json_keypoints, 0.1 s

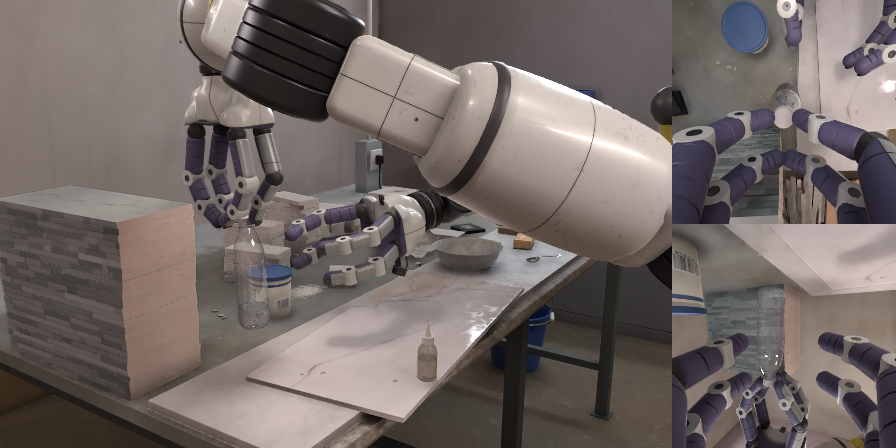R 681 441 144, 8 98 -19, -100 8 0, 90, tips 30 -58 234, 29 58 234, -29 58 234, -29 -58 234. L 717 585 235, -1 -1 -100, -96 -26 1, 21, tips 30 22 235, 29 -25 235, -29 -10 230, -29 11 230. Camera -329 1158 501, 77 -59 -23, -61 -80 -1
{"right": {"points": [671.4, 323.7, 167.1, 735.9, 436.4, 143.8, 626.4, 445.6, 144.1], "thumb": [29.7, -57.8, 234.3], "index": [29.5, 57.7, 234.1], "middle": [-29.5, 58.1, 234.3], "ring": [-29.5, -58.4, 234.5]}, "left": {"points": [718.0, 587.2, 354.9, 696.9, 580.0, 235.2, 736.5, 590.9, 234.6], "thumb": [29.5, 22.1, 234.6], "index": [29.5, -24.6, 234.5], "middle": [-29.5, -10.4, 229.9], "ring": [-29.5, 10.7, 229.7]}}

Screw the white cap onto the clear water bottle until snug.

{"right": {"points": [672.1, 321.5, 167.1, 736.2, 434.6, 143.7, 626.2, 443.1, 144.0], "index": [29.5, 58.0, 233.9], "middle": [-29.5, 58.3, 234.1], "ring": [-29.5, -58.3, 234.6]}, "left": {"points": [742.4, 605.8, 349.9, 729.6, 601.8, 229.9, 754.6, 608.8, 229.8], "thumb": [29.6, 6.3, 228.5], "index": [31.5, -1.5, 225.5], "middle": [-29.5, -2.4, 226.6], "ring": [-29.5, 2.7, 226.5]}}
